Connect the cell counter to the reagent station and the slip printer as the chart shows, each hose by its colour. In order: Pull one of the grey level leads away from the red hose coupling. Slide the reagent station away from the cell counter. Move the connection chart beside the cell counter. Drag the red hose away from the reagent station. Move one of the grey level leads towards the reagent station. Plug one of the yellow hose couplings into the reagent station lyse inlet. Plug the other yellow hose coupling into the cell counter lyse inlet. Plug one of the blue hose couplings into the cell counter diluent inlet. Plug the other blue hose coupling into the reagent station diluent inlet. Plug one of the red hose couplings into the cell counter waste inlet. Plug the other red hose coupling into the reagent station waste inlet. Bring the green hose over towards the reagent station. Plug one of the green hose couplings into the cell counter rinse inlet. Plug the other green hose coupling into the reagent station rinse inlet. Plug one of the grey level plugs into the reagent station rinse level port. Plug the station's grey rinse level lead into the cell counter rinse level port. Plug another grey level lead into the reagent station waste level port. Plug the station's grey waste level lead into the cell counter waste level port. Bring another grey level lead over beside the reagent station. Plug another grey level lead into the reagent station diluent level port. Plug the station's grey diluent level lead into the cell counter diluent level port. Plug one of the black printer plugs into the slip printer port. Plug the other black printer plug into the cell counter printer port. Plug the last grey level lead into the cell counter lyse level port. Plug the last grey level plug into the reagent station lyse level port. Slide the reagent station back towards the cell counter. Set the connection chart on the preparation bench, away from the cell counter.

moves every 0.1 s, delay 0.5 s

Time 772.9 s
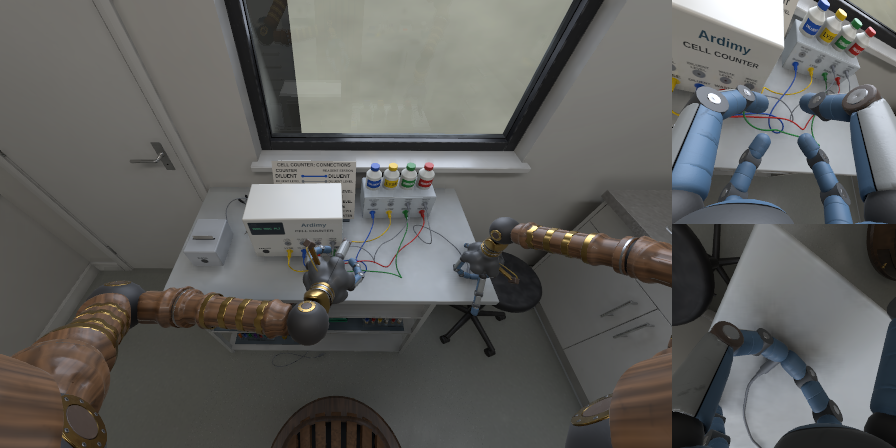C551 R625728374500600500402500521000t500492663i641500662m500508663r359500662e655595295 L502666355522548585538416538056t500538679i537500679m500462679r462500679e383639304 E500550

R499481499t500507495i499500500m500489492r508500505
R499479499e503487500
R500485499t500507494i502500499m500489491r507500504e501489503
R499495499e499497503
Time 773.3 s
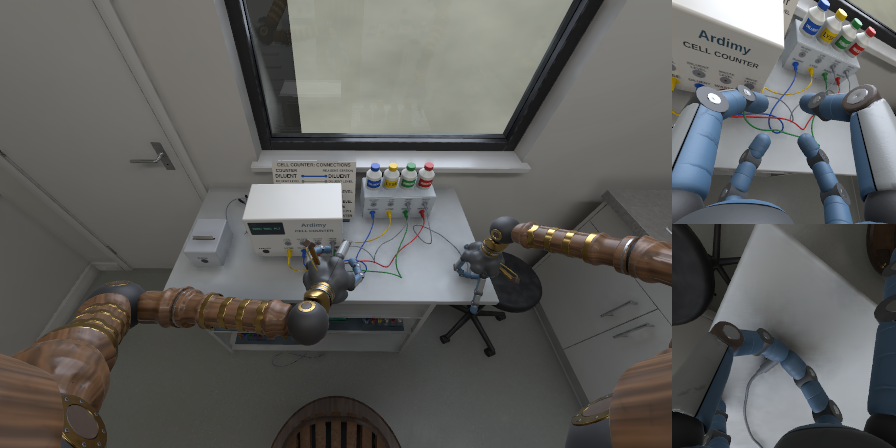C551 R625726373500600500402500521000t500492663i632500669m500508663r367500668e655593295 L502666355522548585538416538056t500538679i537500679m500462679r462500679e383639304 E500550

Re498503503
Ri502500498r504500502
hold
R499497499500501500500t500508494m500488490r503500501
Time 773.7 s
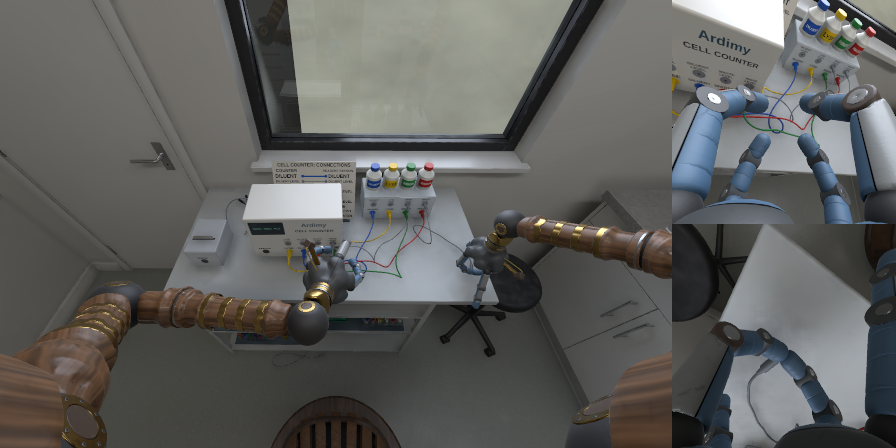C551 R625719374500600500402500521000t500493663i626500673m500508663r375500673e657588294 L502666355522548585538416538056t500538679i537500679m500462679r462500679e383639304 E500550

R496490497500506503500t500508493i503500498m500487489r502500501
R493483495499512506500r502500501
R491479494497516507500t500509492m500485488r502500501
R489479495496517507500t500511490m500483485
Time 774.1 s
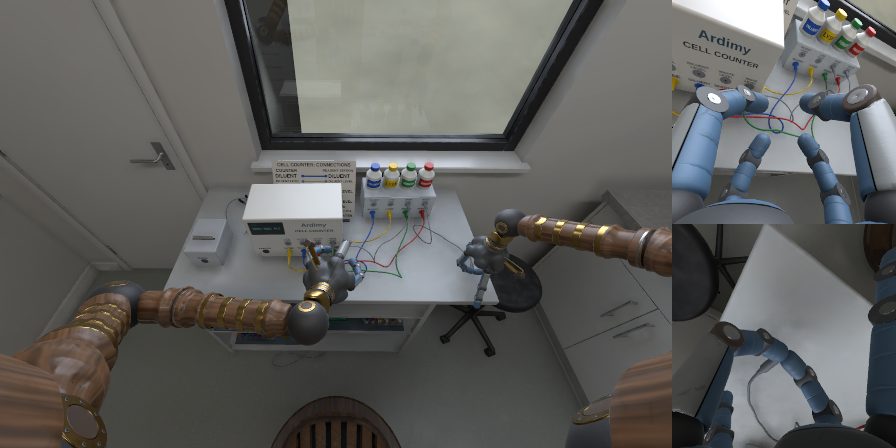C551 R625719374500600500402500521000t500493663i626500673m500508663r380500676e657588294 L502666355522548585538416538056t500538679i537500679m500462679r462500679e383639304 E500550

R489480495496516507500t500513489m500481483r501500500
R487481496496516507500i505500497m500480482e503498494
R486483496495516507500t500513488m500479481r498500499e501499498
R485484496495516507500t500514487i506500496m500479480r497500498e501501497
